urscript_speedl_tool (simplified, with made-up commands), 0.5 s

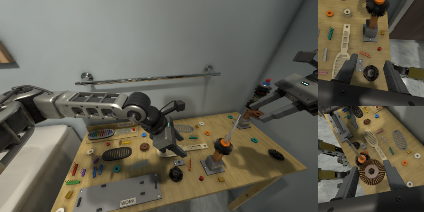R 305 205 261, -65 74 13, 18 -1 98, 48. L 76 326 228, 63 78 0, 0 0 -100, 52. Base. Camera 1247, 0 58 82, 100 0 0

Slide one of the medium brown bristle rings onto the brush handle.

right: speedl(in_tool([0.075, -0.055, -0.026, 0.13, 0.01, -0.15]), a=5)
right: rq_move(148)
left: speedl(in_tool([-0.214, 0.002, -0.083, -0.23, -0.12, 0.31]), a=5)
left: rq_move(135)
set_base([0.000, 0.000, 0.000])
